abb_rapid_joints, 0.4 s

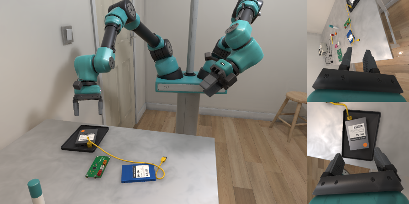R joints 14 48 75 -13 29 -21, 784 -458 87, 45 9 -89, 21 -98 0, 80. L joints -14 54 62 35 43 -151, 806 -10 208, 30 -73 -61, -50 42 -75, 32. Camera 1545 -139 462, -92 -7 -39, -8 100 0
T_ROB_R: MoveAbsJ [13.5,47.5,75.0,-12.9,28.8,-20.5], vmax, fine, tool0;
T_ROB_R: g_MoveTo 80.2;
T_ROB_L: MoveAbsJ [-13.5,54.1,61.9,34.8,43.5,-151.1], vmax, fine, tool0;
T_ROB_L: g_MoveTo 31.9;

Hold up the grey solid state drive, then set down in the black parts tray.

T_ROB_R: MoveAbsJ [12.8,40.6,81.2,-13.2,28.9,-20.1], vmax, fine, tool0;
T_ROB_L: MoveAbsJ [-13.6,54.1,61.9,34.8,43.4,-151.1], vmax, fine, tool0;
